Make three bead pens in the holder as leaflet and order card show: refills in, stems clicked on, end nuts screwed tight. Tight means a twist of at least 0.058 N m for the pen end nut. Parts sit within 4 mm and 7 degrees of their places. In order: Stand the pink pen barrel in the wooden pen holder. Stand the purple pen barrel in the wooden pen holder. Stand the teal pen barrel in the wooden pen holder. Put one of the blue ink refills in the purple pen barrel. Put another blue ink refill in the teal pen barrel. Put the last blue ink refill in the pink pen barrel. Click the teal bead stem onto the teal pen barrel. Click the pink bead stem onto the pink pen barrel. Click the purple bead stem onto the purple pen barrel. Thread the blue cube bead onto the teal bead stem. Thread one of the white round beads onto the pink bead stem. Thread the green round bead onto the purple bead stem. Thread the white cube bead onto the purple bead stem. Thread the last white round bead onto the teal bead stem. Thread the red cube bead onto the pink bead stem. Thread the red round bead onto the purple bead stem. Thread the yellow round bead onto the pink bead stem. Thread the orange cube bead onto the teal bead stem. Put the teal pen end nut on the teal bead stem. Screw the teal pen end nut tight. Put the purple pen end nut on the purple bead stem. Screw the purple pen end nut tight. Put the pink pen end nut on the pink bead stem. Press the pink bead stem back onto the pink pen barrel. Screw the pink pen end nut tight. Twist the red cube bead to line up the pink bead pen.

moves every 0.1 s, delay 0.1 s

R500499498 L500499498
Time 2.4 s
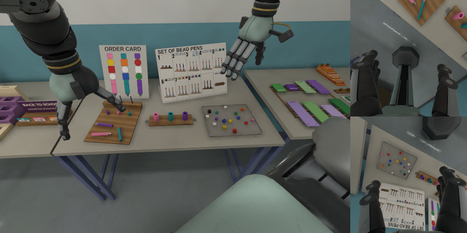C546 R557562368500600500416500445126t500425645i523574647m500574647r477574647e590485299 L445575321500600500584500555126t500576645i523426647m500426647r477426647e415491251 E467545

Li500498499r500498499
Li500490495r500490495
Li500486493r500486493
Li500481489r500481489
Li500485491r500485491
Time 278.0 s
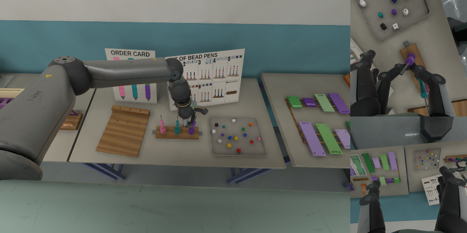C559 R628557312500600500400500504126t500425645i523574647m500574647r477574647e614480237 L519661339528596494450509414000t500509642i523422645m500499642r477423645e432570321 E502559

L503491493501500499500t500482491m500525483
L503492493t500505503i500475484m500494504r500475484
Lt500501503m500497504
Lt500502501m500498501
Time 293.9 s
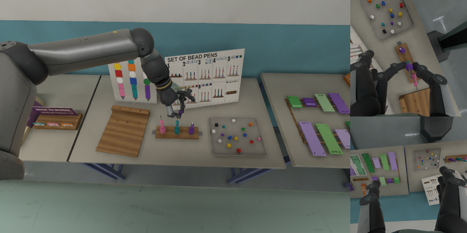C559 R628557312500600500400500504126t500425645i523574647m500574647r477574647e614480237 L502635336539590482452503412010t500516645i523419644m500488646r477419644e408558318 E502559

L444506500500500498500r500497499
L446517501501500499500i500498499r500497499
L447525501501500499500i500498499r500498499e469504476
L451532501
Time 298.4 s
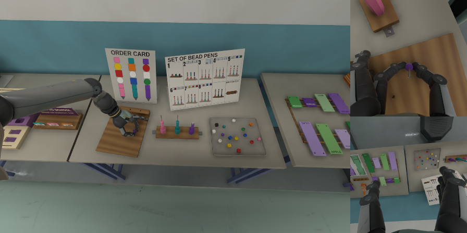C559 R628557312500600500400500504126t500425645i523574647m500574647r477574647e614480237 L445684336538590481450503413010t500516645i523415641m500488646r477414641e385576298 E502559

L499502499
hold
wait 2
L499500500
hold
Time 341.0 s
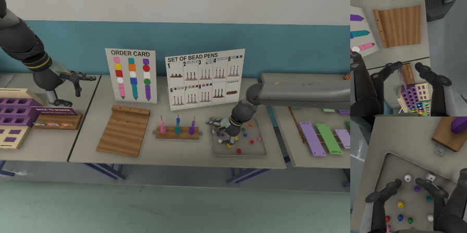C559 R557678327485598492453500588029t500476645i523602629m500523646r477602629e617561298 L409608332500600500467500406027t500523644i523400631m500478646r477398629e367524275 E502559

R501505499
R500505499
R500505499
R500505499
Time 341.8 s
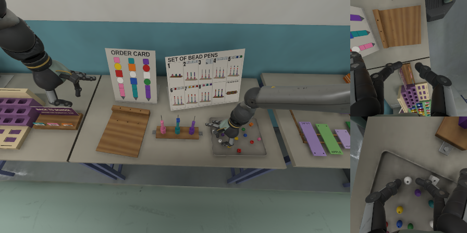C559 R557683327485598492453500588029t500476645i523602629m500523646r477602629e616564298 L409608332500600500467500406027t500523644i523400631m500478646r477398629e367524275 E502559

R501503499
R501499499
Rm500501501
hold
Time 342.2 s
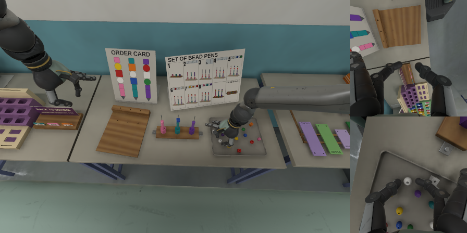C559 R557683327485598492453500588029t500475645i523602629m500523646r477602629e616565299 L409608332500600500467500406027t500523644i523400631m500478646r477398629e367524275 E502559

hold
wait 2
R501500498t500503500m500497500
Rt500506500m500493500
Rt500509500m500490500
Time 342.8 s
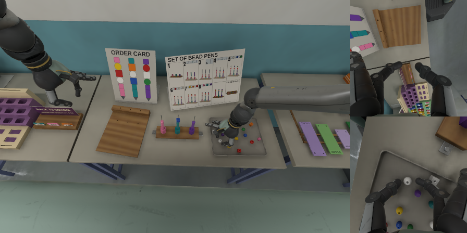C559 R557683327484598492453500588030t500475645i523602629m500523647r477602629e616565299 L409608332500600500467500406027t500523644i523400631m500478646r477398629e367524275 E502559

Rt500510500m500495500
Rt500505500m500494500
R500500499t500500499m500497499
Rt500501499i500496503m500494498r500496503
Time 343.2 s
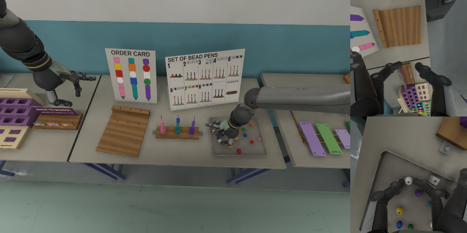C559 R557683327484598492453500588015t500483645i523602629m500516647r477602629e616565298 L409608332500600500467500406027t500523644i523400631m500478646r477398629e367524275 E502559

Ri500495505r500495505
Rt500504499i500495504m500493498r500495504
Ri500494505m500494498r500494505
R500494499
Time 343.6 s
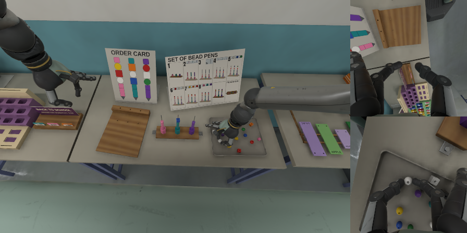C559 R557683327485598492453500588014t500482645i523598633m500514647r477598633e616565298 L409608332500600500467500406027t500523644i523400631m500478646r477398629e367524275 E502559

R500483499i500495504r500495504
R496472504
R488463512499499501500
R480460520497498502500i500500499r500500499
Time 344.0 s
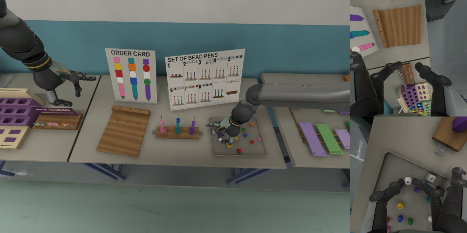C559 R556677328485598492453500588014t500483645i523593637m500514647r477593637e617561298 L409607332500600500467500406027t500523644i523400631m500478646r477398629e366524275 E502559

R472461527497497502500e476481522
R466463531497497502500i500499500r500499500e468481526
R463465532497497502500
R462468529497498502500
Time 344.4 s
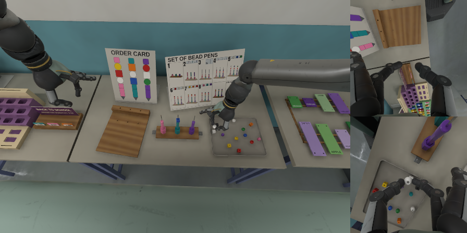C559 R545660338482598488449502586014t500483645i523592637m500514647r477592637e609553306 L409608332500600500467500406027t500523644i523400631m500478646r477398629e367524275 E502559

R459469525498499502500
R457470519
R453471513e461488517
R451474506501501499500e461489514
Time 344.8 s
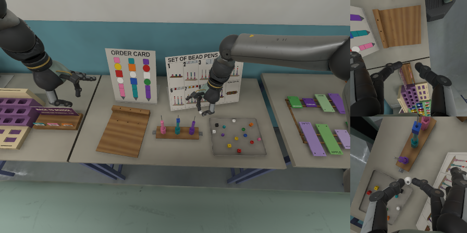C559 R529649348481597484447504585014t500483645i523591638m500514647r477591638e593548314 L409608332500600500467500406027t500523644i523400631m500478646r477398629e367524274 E502559

R449477498502503499500e463490510
R449480491503504499500
R452484485503503498500
R458489482503503498500
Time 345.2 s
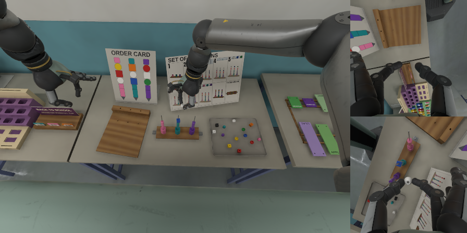C559 R505637349482597487450502587014t500483645i523591638m500514647r477591638e578544319 L409608332500600500467500406027t500523644i523400631m500478646r477398629e367524274 E502559

R465493482502503498500
R474499484502502499500
R483506489501501500500
R493508493500501500500
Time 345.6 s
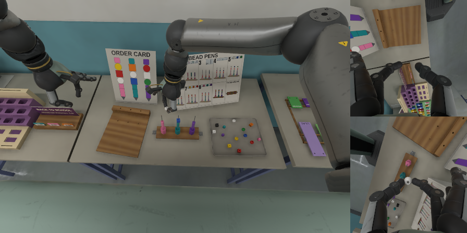C559 R489635342484598491454500589014t500483645i523591638m500514647r477591638e567544321 L409608332500600500467500406027t500523644i523400631m500478646r477398629e367524275 E502559

hold
R501500499
R501499499
hold
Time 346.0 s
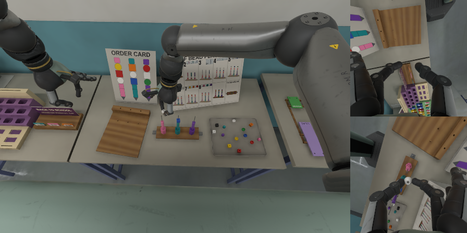C559 R486637340484598491455501589014t500483645i523591638m500514647r477591638e565546321 L409608332500600500467500406027t500523644i523400631m500478646r477398629e367524275 E502559

hold
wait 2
R502500499
hold
hold
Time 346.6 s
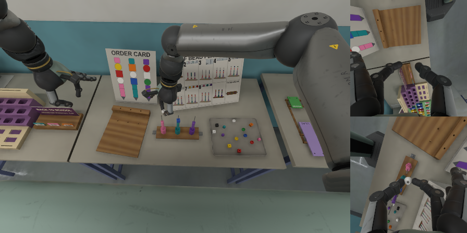C559 R487637340484598491455501589014t500483645i523591638m500514647r477591638e566546321 L409608332500600500467500406027t500523644i523400631m500478646r477398629e367524275 E502559

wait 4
R498500496
R494501493
R493501492
R495501494e495499501
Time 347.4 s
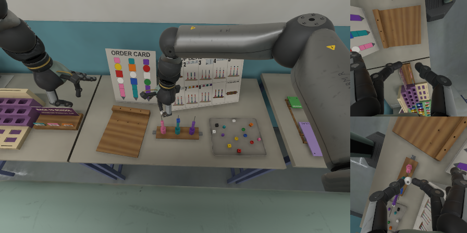C559 R485637339484598491455500589014t500483645i523591638m500514647r477591638e564546321 L409608332500600500467500406027t500523644i523400631m500478646r477398629e367524274 E502559

R498503497
R501504498
R502505499
R502508499
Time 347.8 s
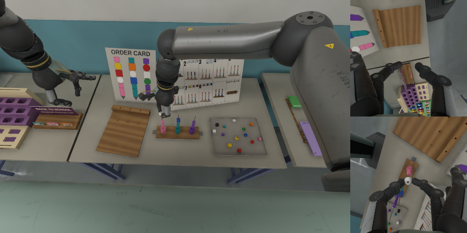C559 R484638338484598491455501589014t500483645i523591638m500514647r477591638e563545321 L409607332500600500467500406027t500523644i523400631m500478646r477398629e367524274 E502559

R501511499
R501513499
R501514499
R501513500
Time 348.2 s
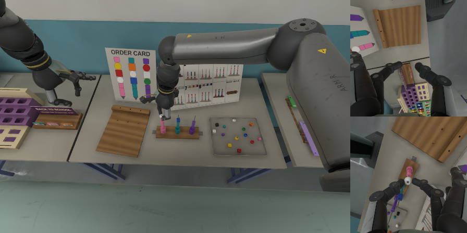C559 R484643338484598491455501589014t500483645i523591638m500514647r477591638e563549321 L409607332500600500467500406027t500523644i523400631m500478646r477398629e367524274 E502559

R502512499
R502511499
R502509500
R501507500
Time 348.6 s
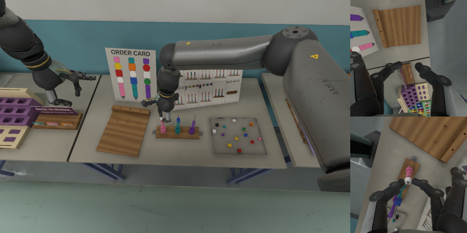C559 R484649338484598491455501589014t500483645i523591638m500514647r477591638e562552321 L409607332500600500467500406027t500523644i523400631m500478646r477398629e367524274 E502559

R501506499m500495499
R501505499
R501502499
hold
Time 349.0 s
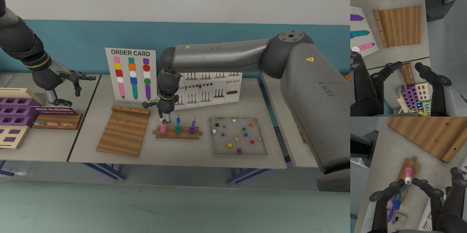C559 R484651339484598491455501589014t500483645i523591638m500515647r477591638e562554321 L409607332500600500467500406027t500523644i523400631m500478646r477398629e367524274 E502559

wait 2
Rt500502499m500497499
Rt500499500m500499500
Rm500501500
Rt500499500
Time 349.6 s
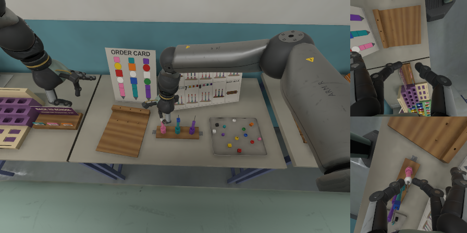C559 R484651339484598491455500589015t500482645i523591638m500515647r477591638e562554321 L409607332500600500467500406027t500523644i523400631m500478646r477398629e367524274 E502559

Rt500499500m500501500
Rt500498500m500502500
Rt500495500i500501500m500505500r500501500
Rt500494500i500506496m500507500r500506496
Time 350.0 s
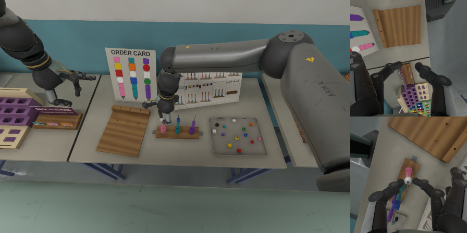C559 R484651339484598491455500589018t500481645i523591638m500516647r477591638e562554321 L409607332500600500467500406027t500523644i523400631m500478646r477398629e367524274 E502559

Rt500496500i500508494m500506499r500508494
Ri500508494m500503499r500508494
Ri500506495r500506495
Ri500504497r500504497
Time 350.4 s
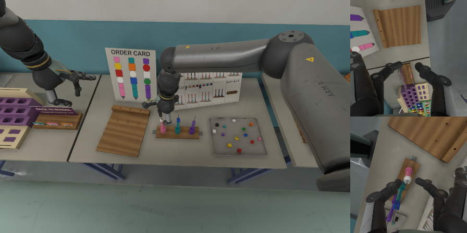C559 R484651339484598491455500589029t500476645i523598633m500523647r477598633e562554321 L409607332500600500467500406027t500523644i523400631m500478646r477398629e367524274 E502559

R501496499
R501489499i500501499r500501499
R500478499e499485501
R500467498e501480501
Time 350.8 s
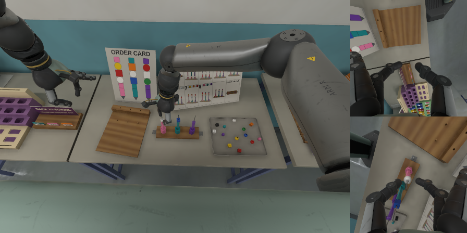C559 R484649339484598491455500589029t500476645i523602629m500523646r477602629e562553321 L409607332500600500467500406027t500523644i523400631m500478646r477398629e367524274 E502559

R508461500500499500500i500503497r500503497e508475500
R522460503499497500500
R538468506499496499500
R552485508500495499500
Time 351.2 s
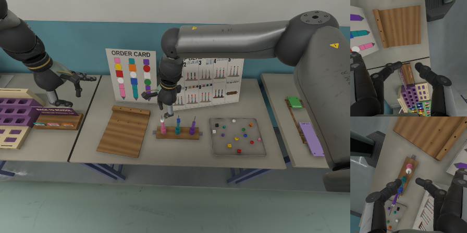C559 R488636340484598491453501588029t500476645i523600632m500523646r477600632e567544321 L410608332500600500467500406027t500523644i523400631m500478646r477398629e367524275 E502559

R559498509500494499500
R560507507499494498500e537496491
R560512505499494498500e533499490
R559516504500495499500e534503488
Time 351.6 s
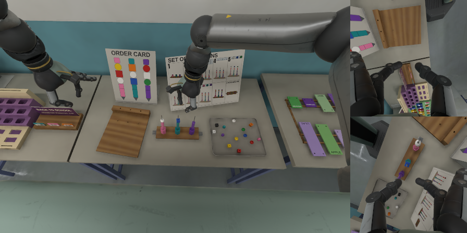C559 R508632343487599490447501585029t500476645i523600631m500523646r477600631e584540317 L409608332500600500467500406027t500523644i523400631m500478646r477398629e367524275 E502559

R558519503500495499500e532506488
R557521501500496499500e530507487
R558524500500496500500e528508486
R557525499500496500500
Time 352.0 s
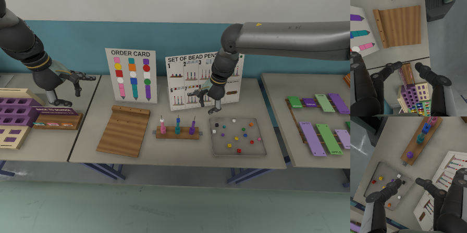C559 R537640346490599488440503580029t500476645i523600631m500523646r477600631e599541311 L409607332500600500467500406027t500523644i523400631m500478646r477398629e367524274 E502559

R557526498501497500500
R554527496501497501500
R554527494
R554528494501498501500e520510485
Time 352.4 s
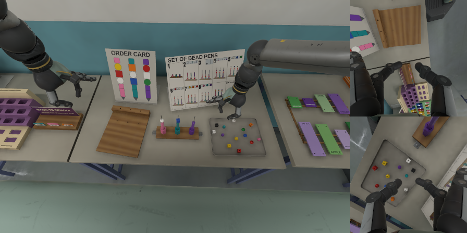C559 R560653346489599488436502576029t500476645i523600631m500523646r477600631e611547304 L409608332500600500467500406027t500523644i523400631m500478646r477398629e366524274 E502559

R549528494501498501500
R544526494501498501500
R537524494500498501500
R530523495
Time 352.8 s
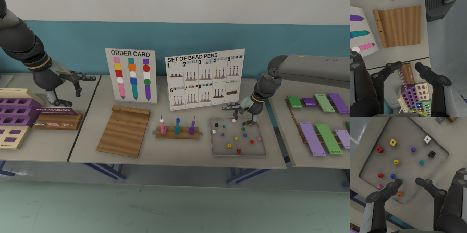C559 R582665345488599488433501574029t500476645i523600631m500523646r477600631e619551297 L409608332500600500467500406027t500523644i523400631m500478646r477398629e366524274 E502559

R520521496501499500500
R511519497501499500500e499516500
R504514498e497513501
Re497507503
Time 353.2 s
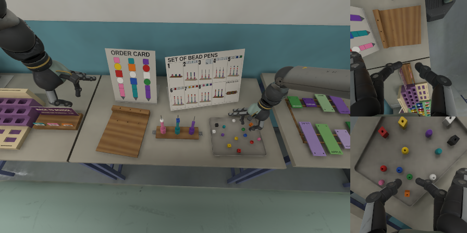C559 R591675343487598488432500573029t500476645i523600631m500523646r477600631e620557295 L409608332500600500467500406027t500523644i523400631m500478646r477398629e366524274 E502559

hold
hold
hold
hold
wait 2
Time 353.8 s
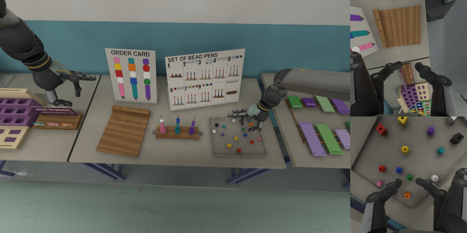C559 R591676343487598488432500573029t500476645i523600631m500523646r477600631e620558295 L409607332500600500467500406027t500523644i523400631m500478646r477398629e366524274 E502559

R499499499
hold
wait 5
R500501500
R500503500
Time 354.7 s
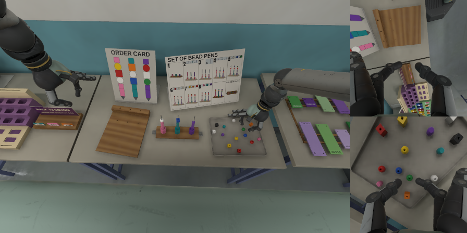C559 R591676344487598488432500573029t500476645i523600631m500523646r477600631e620558295 L409607332500600500467500406027t500523644i523400631m500478646r477398629e366524274 E502559

R500504500500499500500
R500505500
R500505500
R500504500
